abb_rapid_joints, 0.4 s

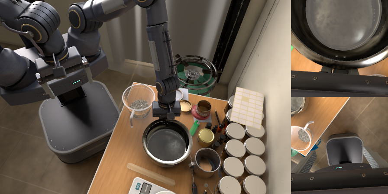R joints -42 32 1 91 -16 73 50, 386 38 898, 0 0 -100, 0 -100 0, 110. L joints 22 50 -1 95 -24 20 -31, 505 322 588, 18 -10 -98, -47 -88 0, 24. Torso joints 354. Camera 858 51 1387, -53 27 -80, 49 87 -3
T_ROB_R: MoveAbsJ [-41.8,31.5,1.2,90.6,-16.0,72.5,49.7], vmax, fine, tool0;
T_ROB_R: g_MoveTo 110.0;
T_ROB_L: MoveAbsJ [21.7,50.4,-1.2,95.5,-23.8,20.1,-31.2], vmax, fine, tool0;
T_ROB_L: g_MoveTo 23.8;
Set_torso [354.1];

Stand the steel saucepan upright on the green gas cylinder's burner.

T_ROB_R: MoveAbsJ [-41.8,31.4,1.2,90.7,-16.0,72.5,49.7], vmax, fine, tool0;
T_ROB_L: MoveAbsJ [23.0,46.8,0.9,97.5,-23.1,20.5,-32.3], vmax, fine, tool0;
T_ROB_L: g_MoveTo 0.0;
